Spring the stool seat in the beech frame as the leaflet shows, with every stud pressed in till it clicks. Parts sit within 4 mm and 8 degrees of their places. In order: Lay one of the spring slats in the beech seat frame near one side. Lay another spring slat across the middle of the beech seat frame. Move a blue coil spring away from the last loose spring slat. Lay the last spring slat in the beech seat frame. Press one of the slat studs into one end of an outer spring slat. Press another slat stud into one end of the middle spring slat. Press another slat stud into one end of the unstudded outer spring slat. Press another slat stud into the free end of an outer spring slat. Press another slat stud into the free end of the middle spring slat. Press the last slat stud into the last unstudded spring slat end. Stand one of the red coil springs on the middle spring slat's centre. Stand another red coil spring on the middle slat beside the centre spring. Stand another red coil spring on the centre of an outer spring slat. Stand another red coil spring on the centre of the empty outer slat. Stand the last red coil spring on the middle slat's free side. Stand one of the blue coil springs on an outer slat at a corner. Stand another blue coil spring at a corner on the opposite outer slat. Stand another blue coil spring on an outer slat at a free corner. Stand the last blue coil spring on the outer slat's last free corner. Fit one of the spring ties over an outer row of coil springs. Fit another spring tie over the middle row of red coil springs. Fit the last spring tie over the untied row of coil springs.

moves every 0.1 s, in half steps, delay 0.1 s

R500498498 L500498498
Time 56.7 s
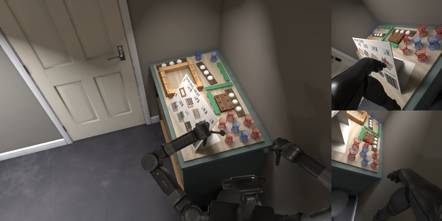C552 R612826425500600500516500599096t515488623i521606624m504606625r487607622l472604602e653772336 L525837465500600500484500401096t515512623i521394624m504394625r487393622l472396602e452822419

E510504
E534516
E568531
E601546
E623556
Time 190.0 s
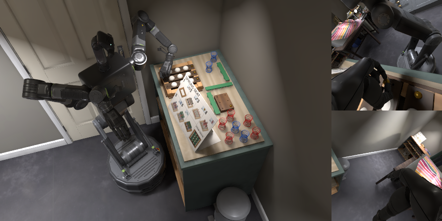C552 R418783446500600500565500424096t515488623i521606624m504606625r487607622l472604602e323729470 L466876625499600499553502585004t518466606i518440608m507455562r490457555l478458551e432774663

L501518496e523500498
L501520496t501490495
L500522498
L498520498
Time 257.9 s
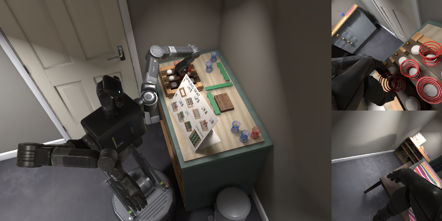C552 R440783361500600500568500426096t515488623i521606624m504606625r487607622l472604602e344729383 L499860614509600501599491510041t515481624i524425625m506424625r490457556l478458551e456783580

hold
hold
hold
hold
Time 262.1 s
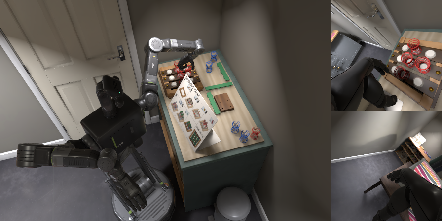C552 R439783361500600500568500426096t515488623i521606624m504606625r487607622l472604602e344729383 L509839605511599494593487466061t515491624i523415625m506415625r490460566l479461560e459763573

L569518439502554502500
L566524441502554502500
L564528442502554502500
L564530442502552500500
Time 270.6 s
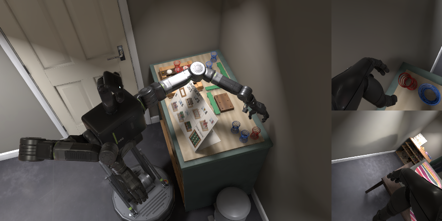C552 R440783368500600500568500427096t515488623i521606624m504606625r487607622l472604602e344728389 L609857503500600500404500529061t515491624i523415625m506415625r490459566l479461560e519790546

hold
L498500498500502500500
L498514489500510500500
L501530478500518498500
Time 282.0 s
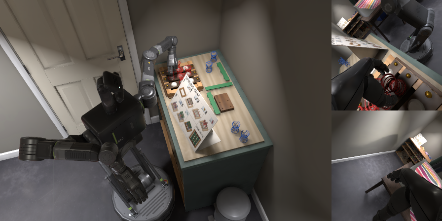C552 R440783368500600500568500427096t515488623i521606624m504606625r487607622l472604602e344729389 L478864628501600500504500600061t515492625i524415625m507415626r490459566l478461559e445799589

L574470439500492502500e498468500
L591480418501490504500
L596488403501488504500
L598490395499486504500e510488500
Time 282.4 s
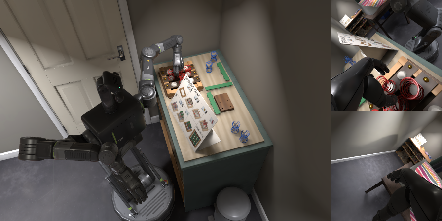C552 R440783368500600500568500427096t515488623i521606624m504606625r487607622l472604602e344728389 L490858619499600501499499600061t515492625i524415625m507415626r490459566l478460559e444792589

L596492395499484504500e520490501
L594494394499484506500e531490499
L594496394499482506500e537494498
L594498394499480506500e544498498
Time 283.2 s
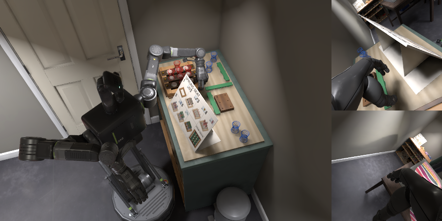C552 R440784368500600500568500427096t515488623i521606624m504606625r487607622l472604602e344729390 L527856578490599499476499597061t515491625i524415625m507415626r490459566l478460559e458788588

L587496391497476505500
L585496388499476506500
L585496388497476505500
L583498388497476503500
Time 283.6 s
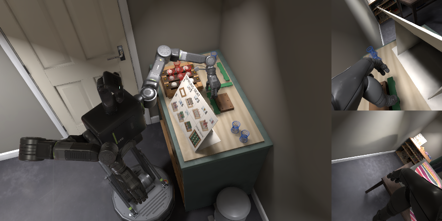C552 R440783368500600500568500427096t515488623i521606624m504606625r487607622l472604602e344729390 L542856559486599495463499593061t515491625i524415625m507415626r490459566l478460559e471789585

L581498389497476505500
L579500387497478505500
L579506387497478503500
L579514387497478503500
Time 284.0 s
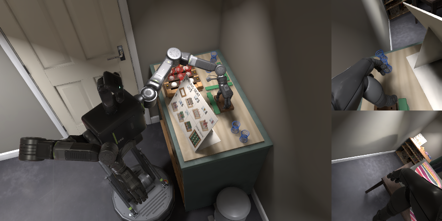C552 R440783368500600500568500427096t515488623i521606624m504606625r487607622l472604602e344729390 L561856534482598490447499585061t515491625i524415625m507415626r490459566l478460559e487790578

L574526394497480503500
L565540406498482502500
L549552431498486500500
L530556460498490500500
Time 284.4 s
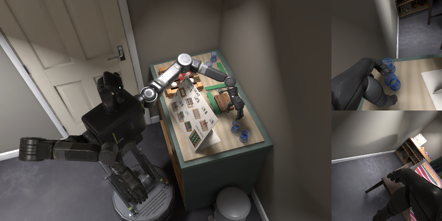C552 R440783368500600500568500427096t515488623i521606624m504606625r487607622l472604602e344729390 L574860516481597486437499578061t515491625i524415625m507415626r490459566l478460559e502794568

L514544483500494500500
L503522495
hold
hold
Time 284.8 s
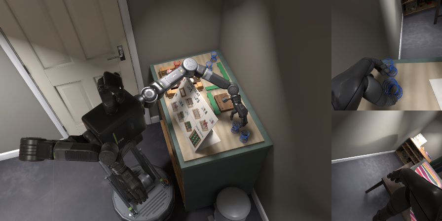C552 R440783368500600500568500427096t515488623i521606624m504606625r487607622l472604602e344729390 L580870508481597484432499573061t515491625i524415625m507415626r490459566l478460559e507797562

L498498500
hold
hold
L500500498
L501500496
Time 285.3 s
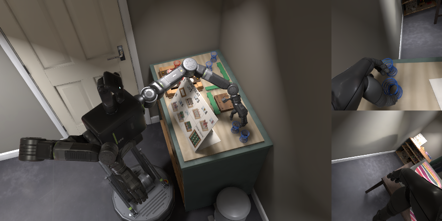C552 R440783368500600500568500427096t515488623i521606624m504606625r487607622l472604602e344729390 L580870508482597484432499574061t515491625i524415625m507415626r490459566l478460559e507797562

hold
hold
hold
L501500504
L505506507498498500500
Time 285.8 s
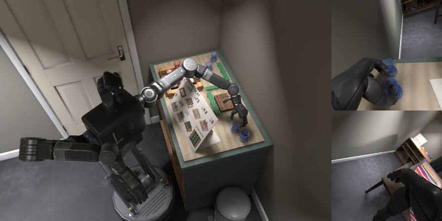C552 R440783368500600500568500427096t515488623i521606624m504606625r487607622l472604602e344729390 L580870508482597484432499574061t515491625i524415625m507415626r490459566l478460559e507797562

L503514507
L500520502
L498524498
L499524496
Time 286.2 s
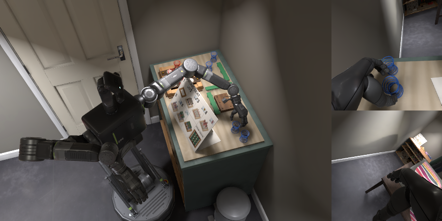C552 R440783368500600500568500427096t515488623i521606624m504606625r487607622l472604602e344729390 L581873509482597483432500573061t515491625i524415625m507415626r490459566l478460559e508798562

L498522498
L498516500
hold
L500500498
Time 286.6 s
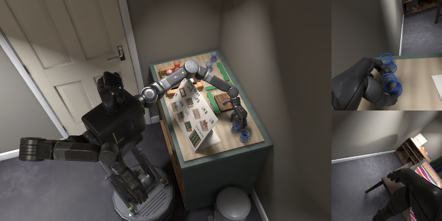C552 R440783368500600500568500427096t515488623i521606624m504606625r487607622l472604602e344729390 L580878509482597483432500573061t515491625i524415625m507415626r490459566l478460559e509799560

hold
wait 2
Lt500495500i500505500m500506500
Lt500489500i500511500m500511500
Lt500489500i500512500m500512500
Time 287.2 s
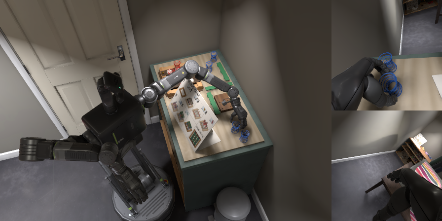C552 R440783368500600500568500427096t515488623i521606624m504606625r487607622l472604602e344729390 L581878509482597483432500573059t515491625i524416625m507416626r490459566l478460559e509799560

Lt500495500i500505500m500506500
L498498498t500501500m500501500
Lt500495499i499503499m500502499r500500499
Lt501489498i499506499m500505498r500500497l501500498
Lt501485497i499507499m499506498
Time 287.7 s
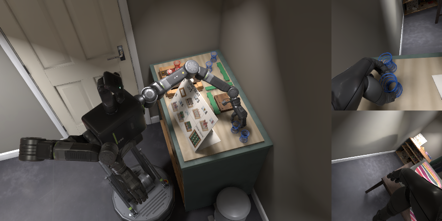C552 R440783368500600500568500427096t515488623i521606624m504606625r487607622l472604602e344729390 L581878509482597483432500573044t515484625i524425626m507426626r490459566l478460559e509799560

L498496498r500500497l501499497
L498492498t501486498i499509499m500508499r500500497
L498480500m500508498r500500497l500500498
L498462502t500486498r500500497l500500498
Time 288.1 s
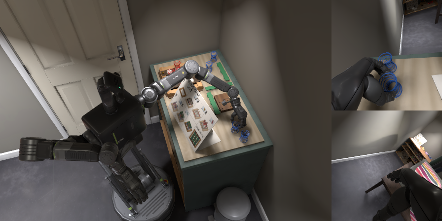C552 R440783368500600500568500427096t515488623i521606624m504606625r487607622l472604602e344729390 L581878509482597483432500573040t515481624i524426625m506427625r490459562l479460556e509799560

L487450520500498500500r500500497l500500498
L471446547500496500500
L452450575500496500500m500506498r500499497l500499498
L439460597500494500500
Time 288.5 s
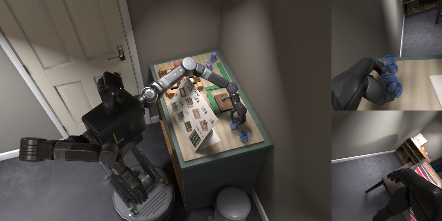C552 R440783368500600500568500427096t515488623i521606624m504606625r487607622l472604602e344729390 L578870513482597483431500572040t515482624i523427626m506428625r490459559l479460554e504795565

L435472606500494500500
L431478611500492502500r499499499l500499498
L432482608500494502500
L432484609500492502500
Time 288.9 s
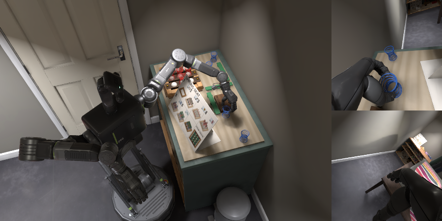C552 R440783368500600500568500427096t515488623i521606624m504606625r487607622l472604602e344729390 L566864534484597482428500569040t515482624i523427626m506427625r490458557l478458552e489788577

L434486608500492500500e413508539
L434486608500492500500e416516534
L434488608500492502500
L433486612502492502500
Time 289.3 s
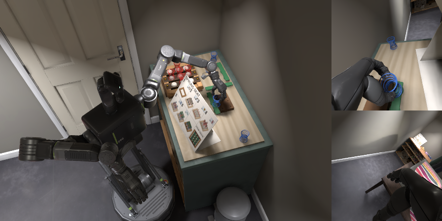C552 R440783368500600500568500427096t515488623i521606624m504606625r487607622l472604602e344729390 L552861556485597481424501565040t515482624i523427626m506427625r490458557l478458551e471788584

L434484608502492500500
L434486608502492500500
L434486608500492502500e453506508
L434486610500492502500e462502504
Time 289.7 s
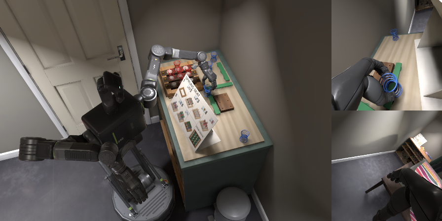C552 R440783368500600500568500427096t515488623i521606624m504606625r487607622l472604602e344729390 L539859578486597480420500560040t515482624i523427626m506427625r490458557l478458551e458789588

L434486608500494500500
L434490608502494500500
L435492604502494500500
L442500593502494502500e500536502
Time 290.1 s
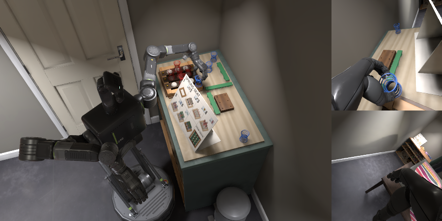C552 R440783368500600500568500427096t515488623i521606624m504606625r487607622l472604602e344729390 L526857601487597479417501556040t515482624i523427626m506427625r490458557l478458551e451791588

L452510575500496502500
L467522552500496500500
L481522530
hold
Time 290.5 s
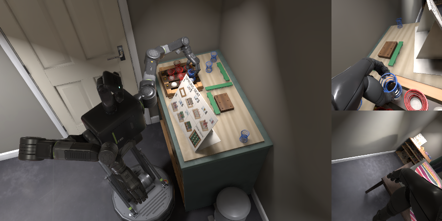C552 R440783368500600500568500427096t515488623i521606624m504606625r487607622l472604602e344729389 L516859617487597478415501553040t515482624i523427626m506428625r490458557l478458551e452798589

hold
hold
hold
hold
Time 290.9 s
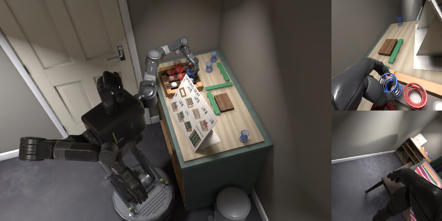C552 R440783368500600500568500427096t515488623i521606624m504606625r487607622l472604602e344729389 L515861618487597479415500553040t515482624i523427626m506427625r490458556l478458551e452799589

hold
L501508496
L501518494498500502500
L501522494
L501518496
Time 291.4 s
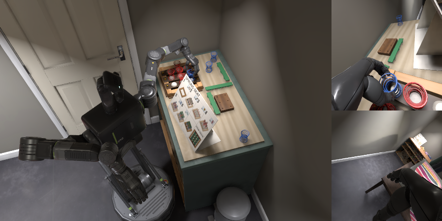C552 R440783368500600500568500427096t515488623i521606624m504606625r487607622l472604602e344729389 L515863618487597478415500553040t515482624i523427626m506427625r490458557l478458551e453800588

L500514498
L498510498
hold
hold
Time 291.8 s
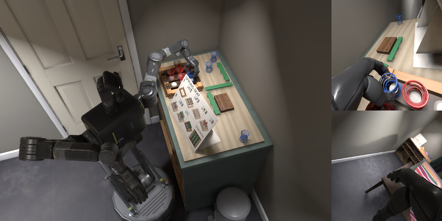C552 R440783368500600500568500427096t515488623i521606624m504606625r487607622l472604602e344729389 L515866618487596477415501553040t515482624i523427626m506428625r490458557l478458551e454803588

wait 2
Lt501492499i500504499m500503499
Lt499500500i500500501m500500501
Lt500501500i500499500m500499500
Lt500502500i500498500m500498500
Lt500502500
Lt500503500i500497500m500497500
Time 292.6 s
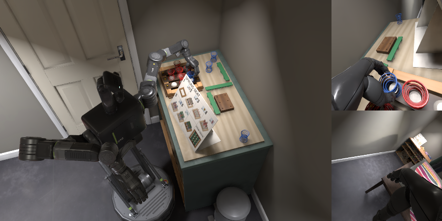C552 R440783368500600500568500427096t515488623i521606624m504606625r487607622l472604602e344729389 L515867618486597478415500553044t514484624i524425626m506425625r490458557l478458551e454803588

Lt501507500i500491500m500491500r500500502l500502503
Li500491500m500491500r500502506l500501503
Lm500493500l501502505
Lr500501503
Lr500500502l500500503
